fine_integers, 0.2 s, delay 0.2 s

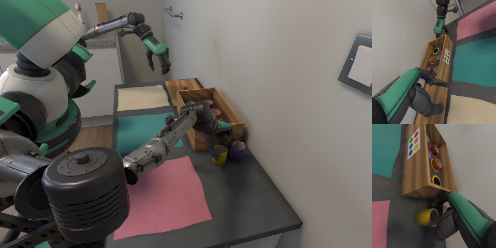R 609 -11 833, 30 -16 -94, 46 89 0, 57, tips 15 11 124, 24 82 125, 6 83 125, -10 40 66, -22 39 60. L 393 381 965, 7 8 -99, -77 63 0, 54, tips 15 -12 124, 24 -81 125, 6 -81 125, -10 -41 66, -21 -40 59. Base. Camera 461 -553 1312, 5 82 -56, 100 -5 2
60922,-1070,83283,6587,27206,-1190,5680,1496,1084,12438,2418,8245,12531,610,8282,12540,-989,3998,6564,-2155,3945,5951,39312,38105,96523,-13011,27529,727,5441,1485,-1174,12427,2427,-8104,12531,641,-8125,12497,-1017,-4071,6609,-2125,-3953,5912,0,0,0

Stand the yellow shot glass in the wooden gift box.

60920,-1080,83298,6590,27205,-1192,4474,1502,1731,12441,2418,7530,12534,608,7567,12545,-990,4000,6513,-2104,3957,5860,39306,38099,96524,-13010,27529,728,5454,1493,-1122,12428,2425,-8070,12531,642,-8131,12493,-1021,-4072,6625,-2157,-3951,5843,0,0,0
